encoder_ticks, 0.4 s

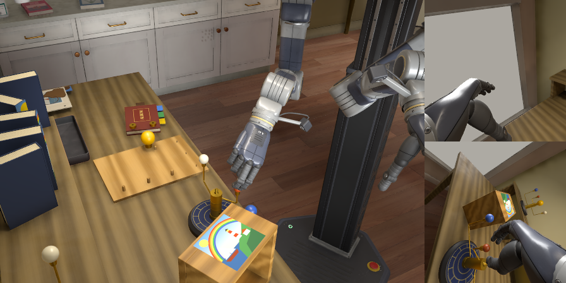R joints -21 4 1 107 -15 -67 -15, 482 -128 175, 22 -34 -91, 89 45 5, 33, tips 14 23 124, 23 70 125, 7 72 125, -10 41 61, -21 39 56. L joints -51 50 60 108 -48 -64 23, 582 243 388, 52 -5 -85, -58 -76 -31, 96, tips 15 12 123, 21 -106 124, 4 -106 125, -13 -107 122, -28 -104 102. Torso joints 683. Base. Camera 1170 270 847, -67 -47 -58, -58 82 1
1814,2089,2064,3263,1878,1286,1878,33,14,23,124,23,70,125,7,72,125,-10,41,61,-21,39,56,1473,2618,2726,3281,1505,1315,2315,96,15,12,123,21,-106,124,4,-106,125,-13,-107,122,-28,-104,102,683,0,0,2048

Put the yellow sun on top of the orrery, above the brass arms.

1883,1925,2134,3387,1928,1459,1881,59,15,10,125,23,84,126,7,85,126,-10,41,65,-21,39,59,1474,2618,2726,3279,1505,1316,2315,96,15,12,123,21,-106,124,4,-106,125,-13,-107,122,-28,-104,102,683,0,0,2048
